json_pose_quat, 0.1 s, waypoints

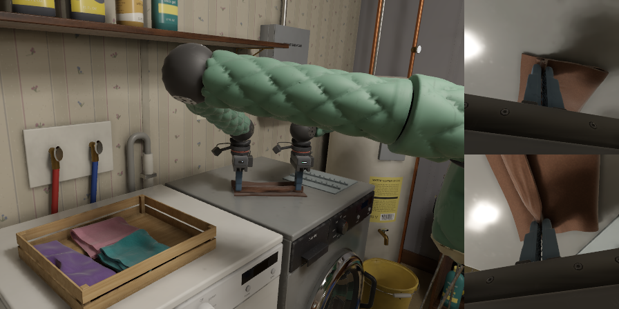R 637 -97 26, 0 0 -100, 71 -71 0, 4. L 781 64 25, 0 0 -100, 71 -70 0, 4. Base. Camera 36 944 449, 64 -72 -26, -74 -67 4
{"right": {"position": [0.637, -0.097, 0.026], "rotation": [0.000, 0.924, 0.382, -0.002], "gripper": 0.004}, "left": {"position": [0.781, 0.064, 0.025], "rotation": [0.000, 0.922, 0.386, 0.001], "gripper": 0.004}, "base": [0.000, 0.000, 0.000]}

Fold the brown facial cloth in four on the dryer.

{"right": {"position": [0.634, -0.097, 0.020], "rotation": [0.001, 0.924, 0.383, -0.003], "gripper": 0.005}, "left": {"position": [0.781, 0.064, 0.021], "rotation": [0.003, 0.922, 0.386, -0.002], "gripper": 0.005}, "base": [0.000, 0.000, -0.001]}
